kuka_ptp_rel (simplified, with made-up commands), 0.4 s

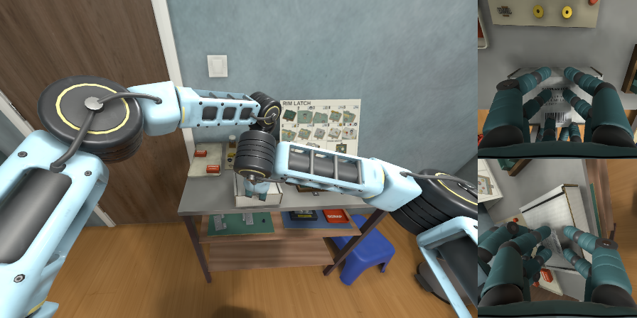R joints 90 16 -79 108 -119 105 94, 478 -9 81, 53 -9 -85, -83 15 -53, 16, tips 19 -16 131, 19 16 131, -19 16 131, -19 -16 131. L joints 122 1 -125 66 -52 74 -29, 552 6 72, 13 2 -99, 17 -99 0, 16, tips 19 16 131, 19 -16 131, -19 -16 131, -19 16 131. Torso joints 451. Base. Camera 139 11 429, 79 10 -61, 13 -99 0

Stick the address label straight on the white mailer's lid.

R: PTP_REL {A1 0.00, A2 0.01, A3 0.04, A4 0.11, A5 0.00, A6 0.07, A7 0.06}
R: GRIP(16.0)
L: PTP_REL {A1 0.19, A2 0.09, A3 0.27, A4 0.01, A5 0.22, A6 0.33, A7 -0.01}
L: GRIP(15.7)
